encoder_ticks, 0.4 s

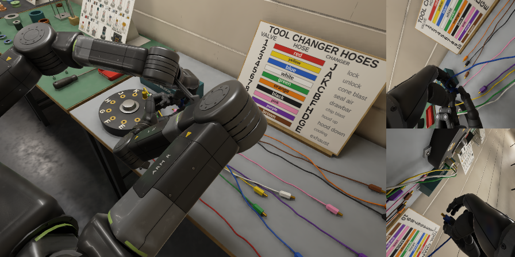R joints 118 17 -133 127 0 -93 41, 526 -78 150, 88 -47 0, 47 88 0, 31, tips 15 24 124, 24 69 125, 6 70 125, -10 40 66, -22 40 59. L joints 112 -3 -93 78 66 -90 59, 533 -86 165, 9 33 -94, -97 26 0, 7, tips 14 -35 124, 24 -57 126, 5 -56 125, -10 -43 56, -22 -42 51. Torso joints 238. Base. Camera 53 -390 645, 60 33 -73, 49 -87 0
3393,2239,539,3496,2051,988,2515,31,15,24,124,24,69,125,6,70,125,-10,40,66,-22,40,59,3324,2016,995,2937,2797,1023,2719,7,14,-35,124,24,-57,126,5,-56,125,-10,-43,56,-22,-42,51,238,0,0,2048

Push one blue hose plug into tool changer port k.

3342,2220,603,3538,2064,899,2474,31,15,23,124,24,69,125,6,69,125,-10,40,66,-22,40,59,3356,2035,1005,2929,2826,1032,2675,0,18,-49,119,22,-46,122,6,-52,124,-11,-43,55,-21,-42,51,237,0,0,2048
